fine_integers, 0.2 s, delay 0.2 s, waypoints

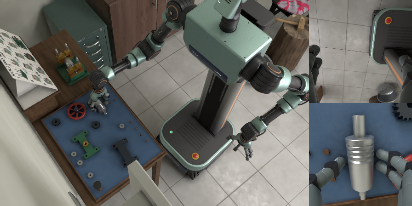R 518 -341 830, 13 0 -99, 99 -7 13, 51, tips 0 -35 146, 12 34 147, -12 34 147. L 92 310 714, 0 0 -100, 0 -100 0, 126, tips 0 75 145, 12 -74 147, -12 -74 147. Base. Camera 882 443 2446, -32 -33 -89, -74 67 2
51788,-34141,82974,22359,20738,1390,5106,0,-3453,14554,1152,3364,14654,-1152,3361,14696,9231,31041,71382,31413,-2,-29,12610,0,7514,14545,1151,-7409,14653,-1151,-7409,14653,0,0,0

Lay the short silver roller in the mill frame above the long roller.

51809,-34189,83077,22490,20579,1322,3295,0,-2269,14364,1151,2408,14562,-1152,2357,14504,9264,31017,71388,31417,-5,-15,12610,0,7516,14543,1151,-7410,14652,-1152,-7410,14652,-4,16,-6
